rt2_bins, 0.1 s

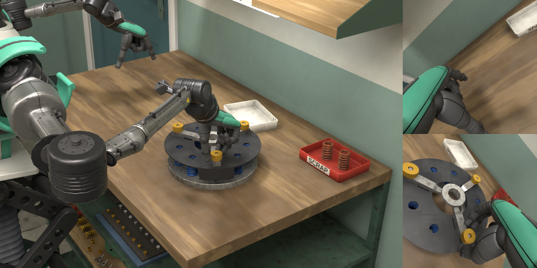R 426 -343 96, -2 -1 -100, 95 31 -3, 35, tips 16 22 124, 23 72 126, 6 72 126, -10 40 66, -22 39 59. L 485 155 146, 0 -1 -100, -100 0 0, 72, tips 16 13 123, 15 -106 124, 6 -43 74, -10 -40 66, -22 -39 59. Base. Camera -248 -1308 796, 48 73 -48, 83 -55 0

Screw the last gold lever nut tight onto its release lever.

0 129 128 128 128 128 167 162 128 128 128 128 128 128 128 128 128 128 128 128 128 128 128 128 128 128 128 128 128 63 128 128 128 128 128 128 128 128 128 128 128 128 128 128 128 128 128 128
